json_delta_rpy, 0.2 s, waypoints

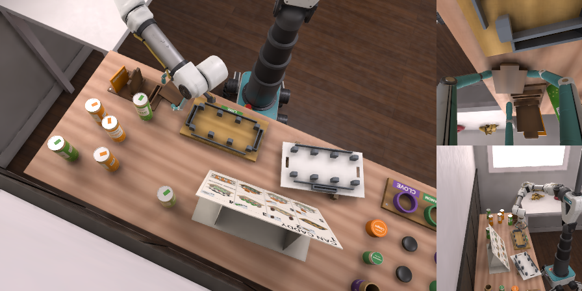R 342 -369 26, -19 -45 -87, 63 -74 24, 88, tips 0 -48 199, 42 25 199, -47 27 199. Base. Camera 871 -183 991, -35 1 -94, -18 98 7

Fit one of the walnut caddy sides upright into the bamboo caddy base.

{"arm": {"position": {"x": 0.0, "y": -1.0, "z": 13.7}, "grip": 0.48, "thumb": {"thumb_x": 0.0, "thumb_y": 1.9, "thumb_z": -0.1}, "index": {"index_x": -2.8, "index_y": -2.6, "index_z": -0.2}, "middle": {"middle_x": 0.3, "middle_y": 0.1, "middle_z": 0.0}}, "base": {"forward": 0.1, "left": 0.1, "turn_left": 0.0}}
